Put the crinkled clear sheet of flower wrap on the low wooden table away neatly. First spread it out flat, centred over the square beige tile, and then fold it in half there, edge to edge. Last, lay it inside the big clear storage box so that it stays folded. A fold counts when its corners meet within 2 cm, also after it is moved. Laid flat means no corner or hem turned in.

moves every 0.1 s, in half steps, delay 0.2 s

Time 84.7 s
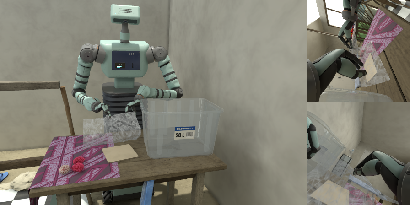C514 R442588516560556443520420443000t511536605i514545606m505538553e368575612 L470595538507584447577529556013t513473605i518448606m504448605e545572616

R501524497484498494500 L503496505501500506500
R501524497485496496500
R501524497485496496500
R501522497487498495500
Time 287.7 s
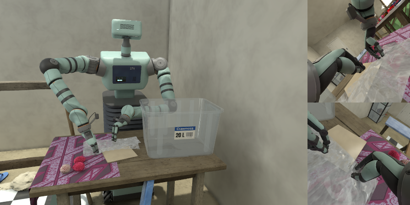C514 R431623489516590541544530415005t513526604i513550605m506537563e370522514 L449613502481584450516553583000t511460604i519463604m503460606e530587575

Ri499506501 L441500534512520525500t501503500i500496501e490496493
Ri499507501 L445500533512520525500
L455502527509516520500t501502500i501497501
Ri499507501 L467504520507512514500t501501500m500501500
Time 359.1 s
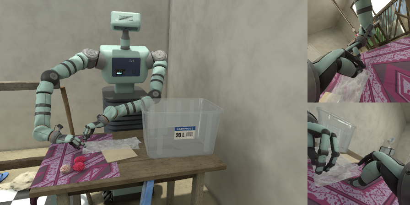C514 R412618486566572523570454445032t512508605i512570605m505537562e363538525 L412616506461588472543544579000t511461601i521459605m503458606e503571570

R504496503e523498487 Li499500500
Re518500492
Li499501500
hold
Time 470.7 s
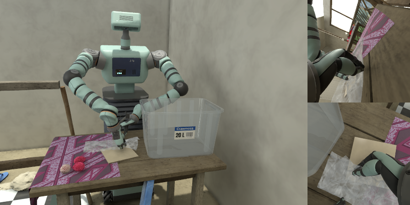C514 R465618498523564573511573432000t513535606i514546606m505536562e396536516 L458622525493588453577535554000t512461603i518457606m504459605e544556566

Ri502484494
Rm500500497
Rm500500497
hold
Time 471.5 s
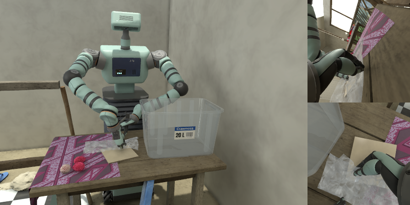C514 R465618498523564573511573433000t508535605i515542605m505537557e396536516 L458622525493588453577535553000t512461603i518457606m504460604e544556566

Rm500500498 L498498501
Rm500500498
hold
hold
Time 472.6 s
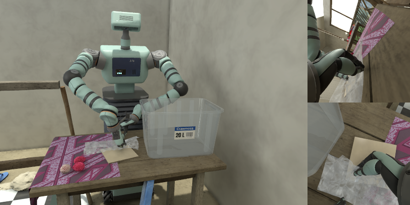C514 R465618498523564573511573432000t508535605i515542605m505537553e396536516 L458623525493588453577535553000t512461603i518457606m504460604e543556566

hold
hold
hold
hold
hold
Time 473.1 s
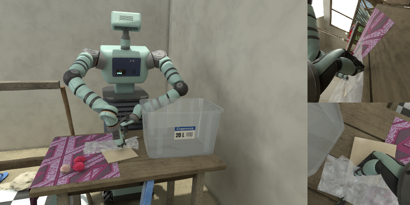C514 R465618498523564573511573432000t508535605i515542605m505537553e396536516 L458623525493588453577535553000t512461603i518457606m504460604e543556566

hold
hold
hold
hold
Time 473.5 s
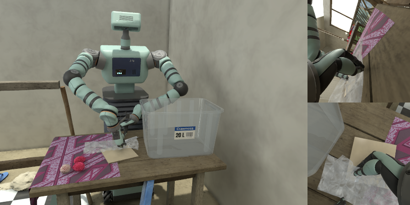C514 R465618498523564573511573432000t508535605i515542605m505537553e396536516 L458623525493588453577535553000t512461603i518457606m504460604e543556566

hold
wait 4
L500488504
L499478507
L498464514
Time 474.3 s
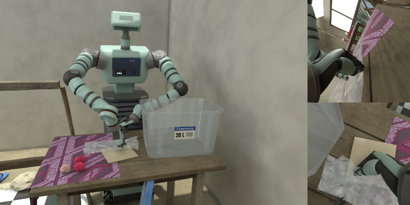C514 R465618498523564573511573433000t508535605i515542605m505537553e396536516 L458622525493588453577535553000t512461603i518457606m504460604e544556566

R499496503 L498450519499498503500
R496488506501496502500 L500434520495494504500e517482499
R493478508502494504500 L503424516493490508500t501500500i500503499m500499500e519484502
R487468510505488506500 L504418514492486511500t501501500e520494510
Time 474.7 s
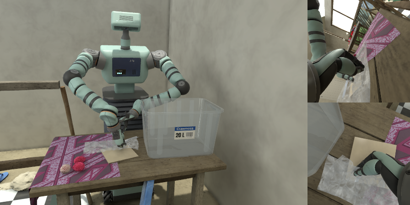C514 R465617499522564574512573433000t508535605i515542605m505537553e396535516 L458612528493587452575536555000t512461603i518457606m504460604e547552565

R482458513506484508500 L506420513490484511500i500503499e518504516
R476458515507480510500 L505428511490486511500i500503499e513506514
R468464522510478513500 L504440509492486511500e508508512
R459472526513476514500 L503456505493490508500m499500500
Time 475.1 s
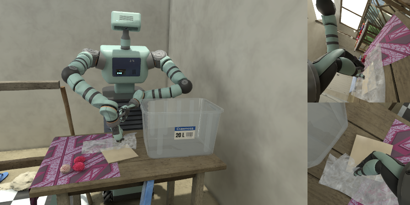C514 R460610501510562578514577437000t508536605i515542605m505537553e395530515 L459595531491583445566546559000t512462603i518456606m504459605e551552568

R451480527514474516500 L502472504495494504500
R451484527511474515500e501486497 Li500502499
R459488526510478513500e501488497 L499494503t500500499
R469492519507484510500
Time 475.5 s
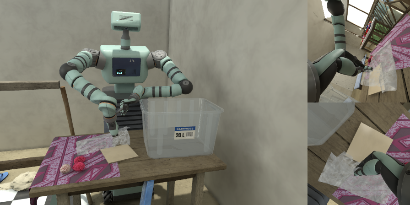C514 R450605507489555583517583447000t508536605i515542605m505537553e393526514 L459588531491581442561550561000t512462603i519456606m503459605e551553570

R481494511505490506500 Lm501500500
R492494506
R497496504501498502500
hold
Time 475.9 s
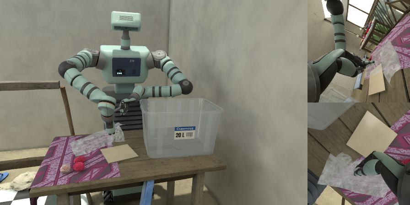C514 R445604509479550584517586452000t508536605i515542605m505537553e392525514 L459588531491581442561550561000t512463602i519456605m503459605e551554569

hold
hold
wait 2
L496502491
L491508480
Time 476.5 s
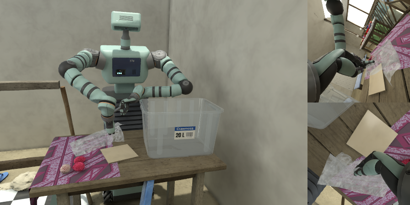C514 R445604509479550584516586452000t508536605i515542605m505537553e393525514 L459588531491581442561550561000t512463602i519456605m504459605e551554569

R499498503 L486514465
L482520453e476490478
L481520454e476490476
L486518460m500501500e481494482
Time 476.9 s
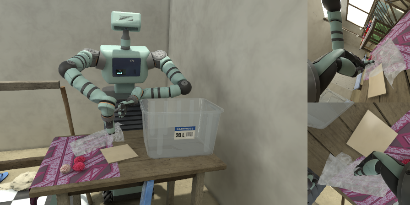C514 R445605509479550584516586452000t508536605i515542605m505537553e393525514 L456592523491581442561550561000t512463602i519457605m504459605e547553566

L497518475e490498493
L507520488e501500502
L513522494498500501500
L514524498
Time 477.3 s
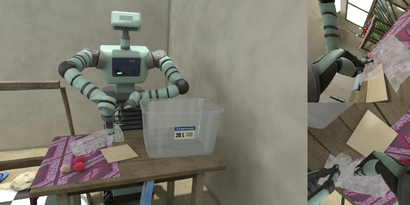C514 R445604509479550584516586452000t508536605i515542605m505537553e393524514 L455597517491581442561550561000t512463602i519457605m504460605e545553565

L514526496497500504500t501496499i499505498m500501499
L511526495495500504500t501492498i498507498m500502499
L506526495494500505500
L503526492494500505500i499507497
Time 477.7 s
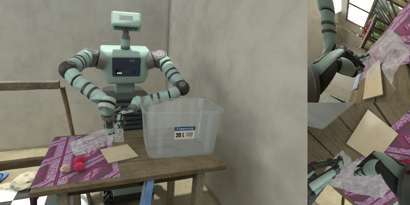C514 R445605509479550584516586452000t508536605i515542605m505537553e393525514 L458602516490580441560552560000t512462602i519457605m503460604e546555567

L502522490495500504500t502493498i499508497e493512503
L499516494497500504500e491508500
L498508496497500504500
hold
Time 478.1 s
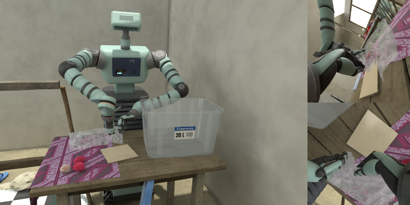C514 R445605509479550584516586452000t508536605i515542605m505537553e393525514 L458609513487577438558557558000t512461603i518457606m503460605e545559569

hold
hold
Lm500503499
hold
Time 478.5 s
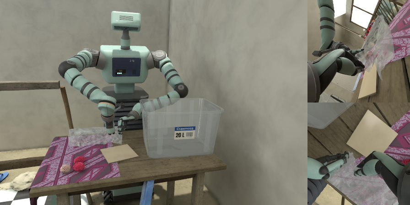C514 R445604509479550584516586452000t508536605i515542605m505537553e393525514 L458609513486577437557558558000t512461603i518457606m503460605e545560570

Lt502493497
hold
Lt502492497
hold
L500500500
L496506497496500502500
L493510494495500504500
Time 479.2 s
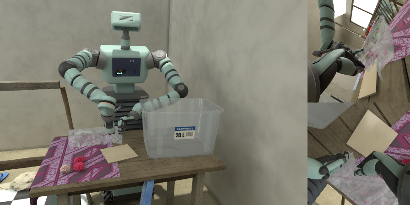C514 R445605509479550584516586452000t508536605i515542605m505537553e393525514 L458609513486577437558558558000t512461603i518457606m503460605e545560570

L490512493495500504500
L490510493495500504500
L492510493495500504500
L494506496497500504500
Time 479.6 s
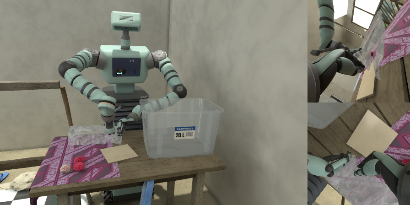C514 R445605509479550584516586452000t508536605i515542605m505537553e393525514 L456612511484574435556561556000t512461603i518457606m503460605e542563571

hold
L498498501
hold
hold
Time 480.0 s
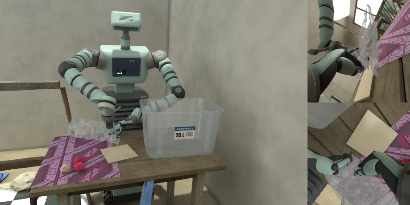C514 R445605509479550584516586452000t508536605i515542605m505537553e393525514 L455613510483573434555563555000t512461603i518457606m503460605e540564571

hold
hold
hold
hold
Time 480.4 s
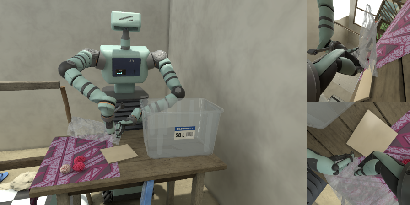C514 R445605509479550584516586452000t508536605i515542605m505537553e393525514 L455614510483573434555563555000t512461603i518457606m503460605e540564571

hold
hold
hold
hold
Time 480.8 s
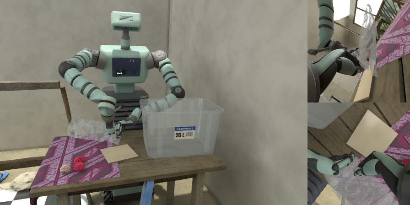C514 R445605509479550584516586452000t508536605i515542605m505537553e393525514 L455614510483573434555563555000t512461603i518457606m503460605e540564571

hold
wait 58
L506490504
L511484506501500497500
L511482506503500496500
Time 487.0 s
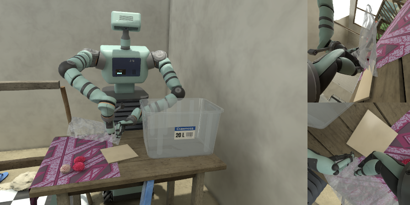C514 R445605509479550584516586452000t508536605i515542605m505537553e393525514 L456613511483573434555563555000t512461603i518457606m503460605e541564571

L512478507505500496500
L513474509505500496500e519476489
L512470512505500496500e519472489
L513466514505500496500e521474492
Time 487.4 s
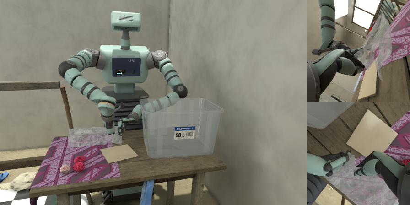C514 R445605509479550584516586452000t508536605i515542605m505537553e393525514 L458610512485575436556560557000t512461603i518457606m503460605e544562571

L512460516505500496500e521474492
L509456520505500496500e521472492
L507450523504500494500
L503448530505500496500
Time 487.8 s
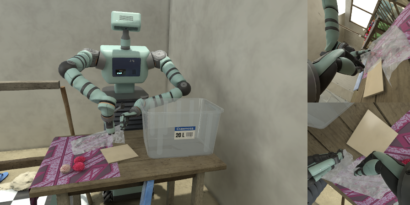C514 R445605509479550584516586452000t508536605i515542605m505537553e393525514 L461601515487578439559556559000t512461603i518457606m503460605e550554569

L501450535505500496500
L494454543503500496500e506488495
L489462547503500496500e500496496
L489474538t502497499i499506498m501501499
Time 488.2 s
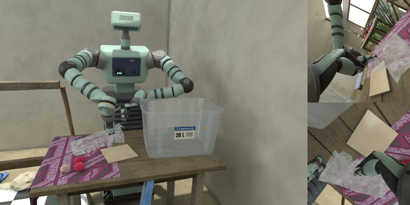C514 R445605509479550584516586452000t508536605i515542605m505537553e393525514 L461591523490580441560552561000t512461603i518457606m503460605e552551568

L494484525t501500500i500503499m501499500
L497492512t501501500i500503499
hold
Lt500499499
